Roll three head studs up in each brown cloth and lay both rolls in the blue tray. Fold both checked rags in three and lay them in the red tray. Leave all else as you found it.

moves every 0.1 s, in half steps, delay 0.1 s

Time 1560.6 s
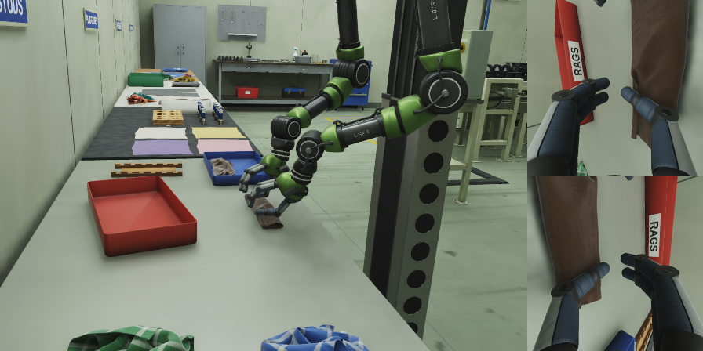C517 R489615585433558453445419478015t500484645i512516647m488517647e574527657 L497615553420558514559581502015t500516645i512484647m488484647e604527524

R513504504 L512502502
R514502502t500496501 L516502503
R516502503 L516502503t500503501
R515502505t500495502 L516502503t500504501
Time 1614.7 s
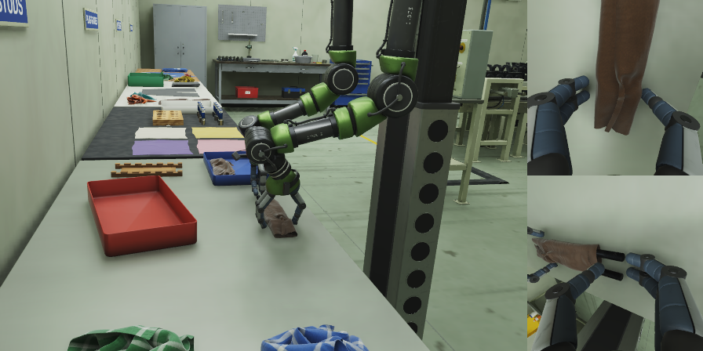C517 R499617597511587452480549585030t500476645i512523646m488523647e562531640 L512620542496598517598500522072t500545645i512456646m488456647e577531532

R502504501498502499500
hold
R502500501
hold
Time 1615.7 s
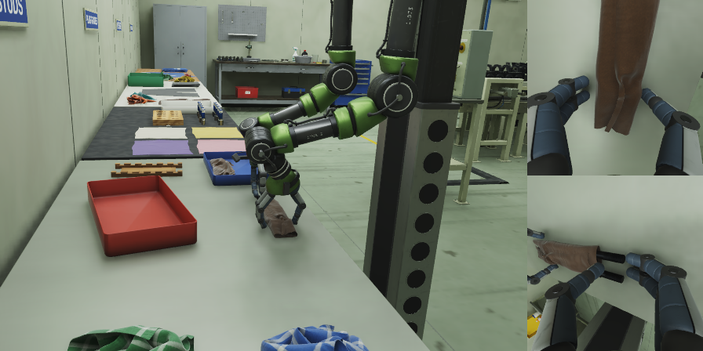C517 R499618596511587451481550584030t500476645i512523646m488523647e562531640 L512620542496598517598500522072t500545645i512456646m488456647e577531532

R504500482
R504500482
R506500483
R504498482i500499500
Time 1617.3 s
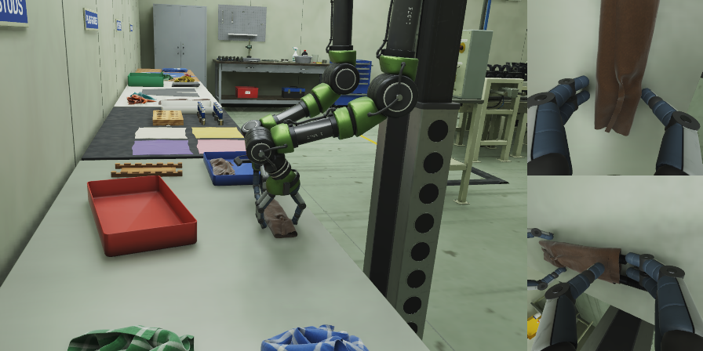C517 R501618586511587451481550585030t500476645i512523647m488523647e563531641 L512620542496598517598500522072t500545645i512456646m488456647e577531532

hold
hold
R502498501
R501498504
R498498512
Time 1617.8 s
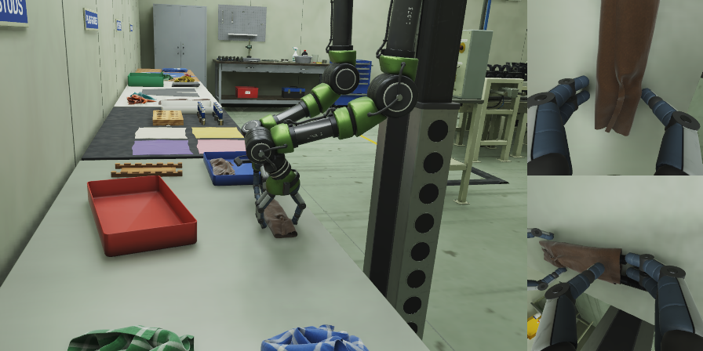C517 R501618586511587451481550585029t500476645i512522647m488523647e563531641 L512620542496598517598500522072t500545645i512456646m488456647e577531532

R494498523i500501500
R493500534
R493500540
R495500540
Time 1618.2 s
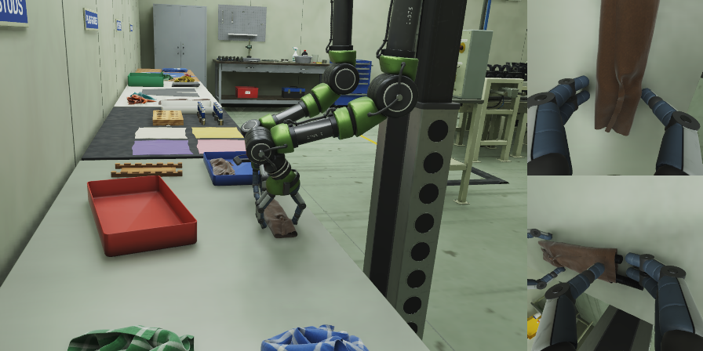C517 R500618589511586451481550584030t500476645i512523646m488523647e562531641 L512620542496598517598500522072t500545645i512456646m488456647e577531532

R498498537
R501498534
R505498529
R510500522
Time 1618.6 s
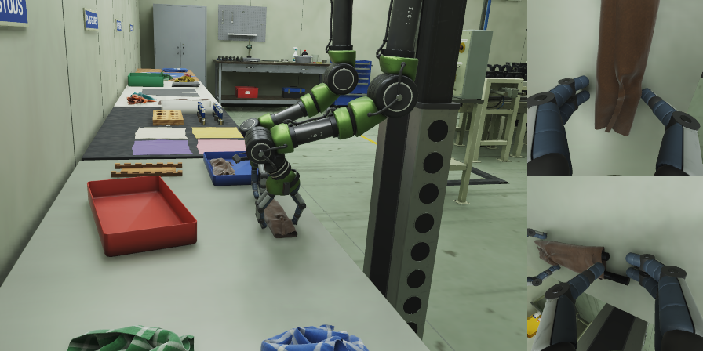C517 R500618595511586451481550584030t500476645i512523647m488523647e562531640 L512620542496598517598500522072t500545645i512456646m488456647e577531532

R514500515
R520500509
R520498502
R518498497
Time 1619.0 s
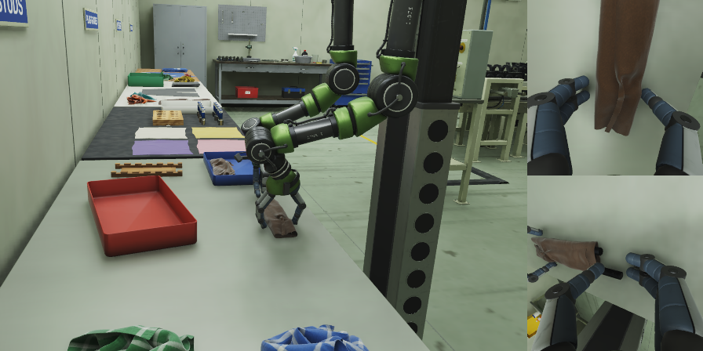C517 R501618597511586451482550584030t500476645i512523647m488523647e564531639 L512620542496598517598500522072t500545645i512456646m488456647e577531532

R513500492
R509500486
R506500483
R504498482
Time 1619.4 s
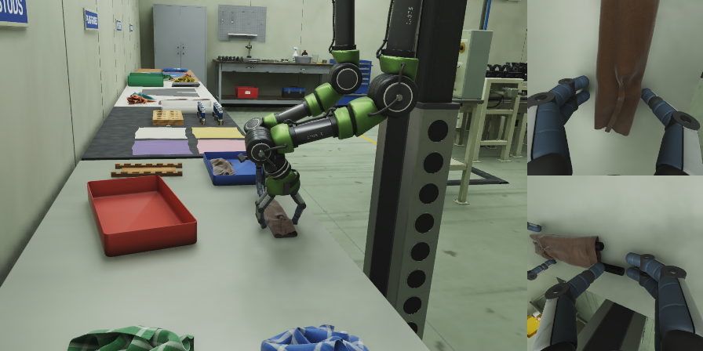C517 R504618596511587451481550585030t500476645i512523647m488523647e566530640 L512620542496598517598500522072t500545645i512456646m488456647e577531532

R504498482
R503498484
R503498484
R503500484m500499500
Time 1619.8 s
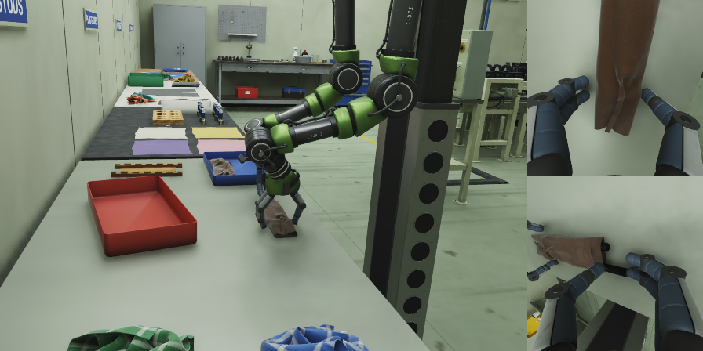C517 R504618594511587451481550585030t500476645i512523647m488524647e566530640 L512620542496598517598500522072t500545645i512456646m488456647e577531532

R503500484
R503500484
R501498484
R501498484
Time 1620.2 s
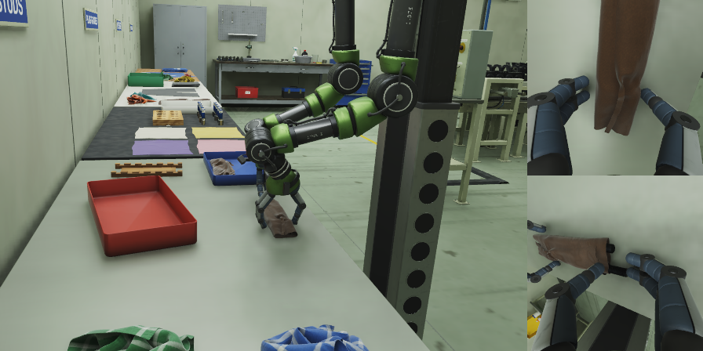C517 R504618591511587451481550585030t500476645i512523647m488523647e566530641 L512620542496598517598500522072t500545645i512456646m488456647e577531532

R501498485
R501498484
R501500485
R500500487
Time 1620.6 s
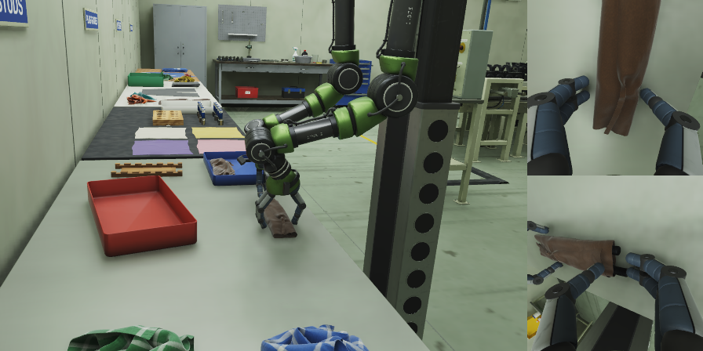C517 R504618589511587451481550585030t500476645i512523647m488523647e565530641 L512620542496598517598500522072t500545645i512456646m488456647e577531532

R501500492m500498499
hold
hold
Rm500499500
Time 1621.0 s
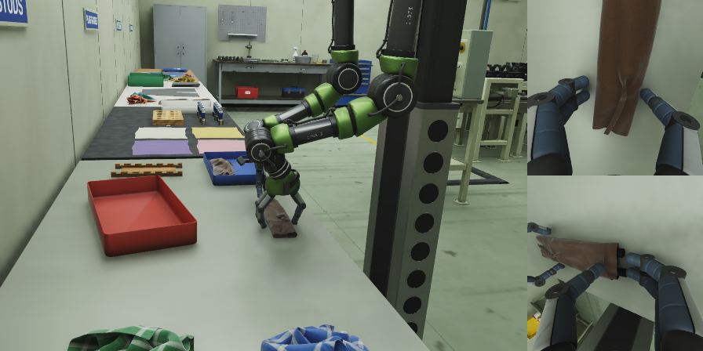C517 R504618587511587451481550585029t500476645i512523647m488522646e565531641 L512620542496598517598500522072t500545645i512456646m488456647e577531532

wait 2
R501498498
R499498497
R496498494m500500501
R494500494
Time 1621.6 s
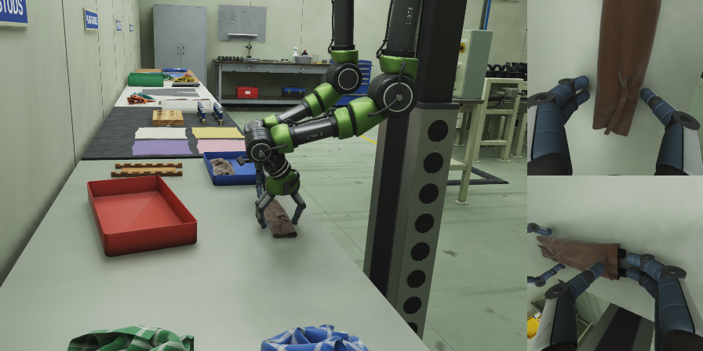C517 R503618587511587451481550585030t500476645i512523647m488523647e564531641 L512620542496598517598500522072t500545645i512456646m488456647e577531532

R496500492
R499500491
R501498492m500499499
R503498491
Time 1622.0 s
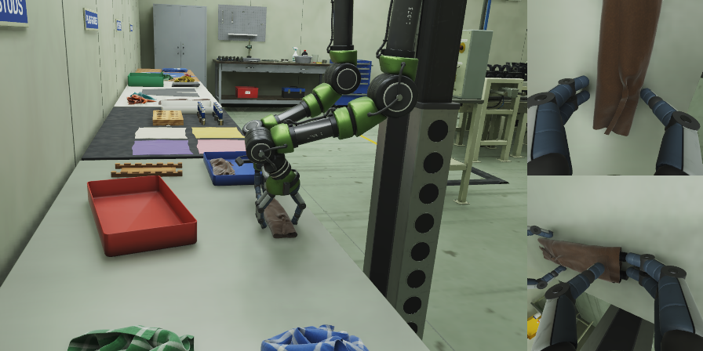C517 R502618586511587451482550585030t500476645i512523647m488523647e564531642 L512620542496598517598500522072t500545645i512456646m488456647e577531532

R503498491
R504498489i500499500
R504500489
R504500489m500501500
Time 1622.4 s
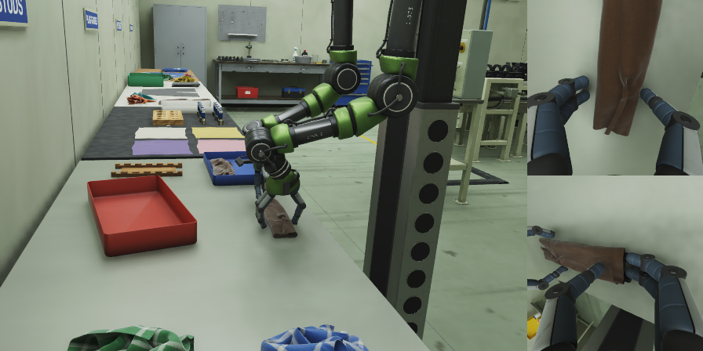C517 R503618584511587451481550585030t500476645i512524647m488522646e563531642 L512620542496598517598500522072t500545645i512456646m488456647e577531532

R504500489
R504498489
R504498489i500499500
R504498489
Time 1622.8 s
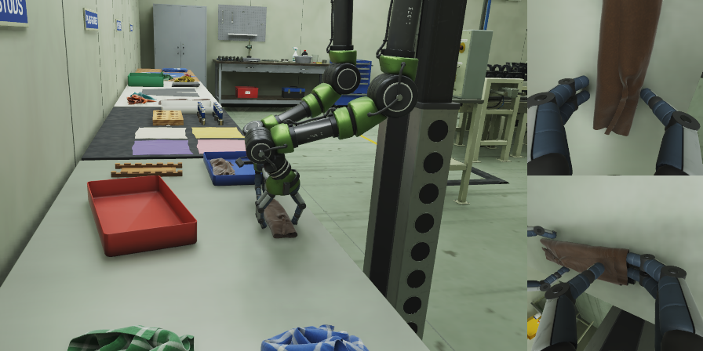C517 R503618582511587451481550585030t500476645i512523647m488523646e563531642 L512620542496598517598500522072t500545645i512456646m488456647e577531532

R506500487
R506500487
R507500485
R507498485
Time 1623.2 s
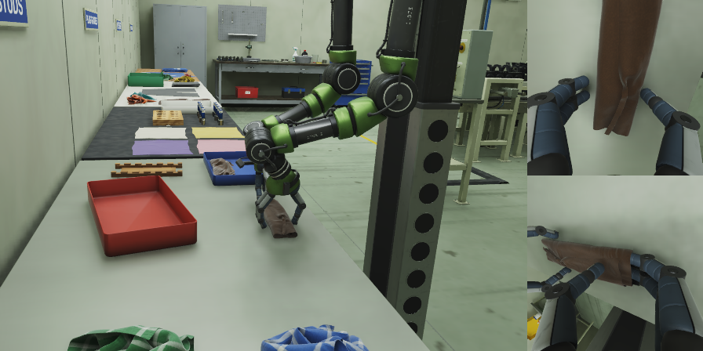C517 R503618581511587451481550585030t500476645i512523647m488524646e563531642 L512620542496598517598500522072t500545645i512456646m488456647e577531532

R506498487m500499500
R506498489i500499500
hold
Ri500498500
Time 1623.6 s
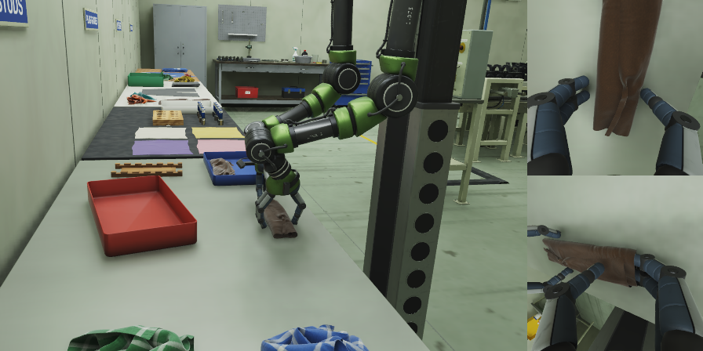C517 R504618579511587451481550585030t500476645i512523647m488524647e563531643 L512620542496598517598500522072t500545645i512456646m488456647e577531532

hold
hold
Rm500498500
hold
Ri500499499
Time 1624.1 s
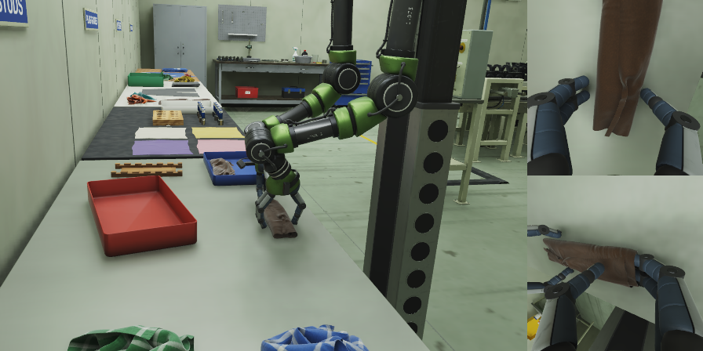C517 R504618578511587451481550585030t500476645i512522647m488523647e563531643 L512620542496598517598500522072t500545645i512456646m488456647e577531532

hold
hold
hold
R501500504i500501500
R499500510
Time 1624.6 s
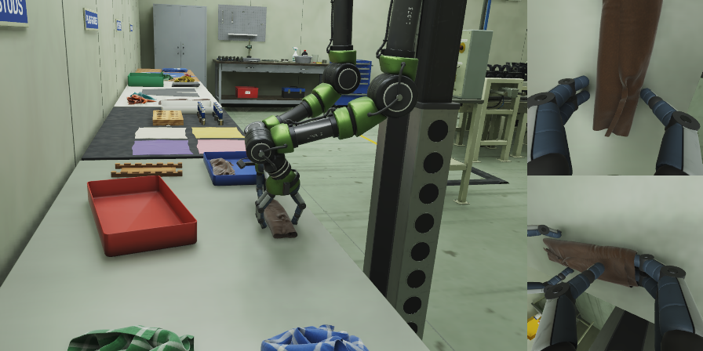C517 R504618578511587451481550585029t500476645i512522646m488523647e563531643 L512620542496598517598500522072t500545645i512456646m488456647e577531532

R498500518
R497498522m500501500
R496498526m500501500
R496498526
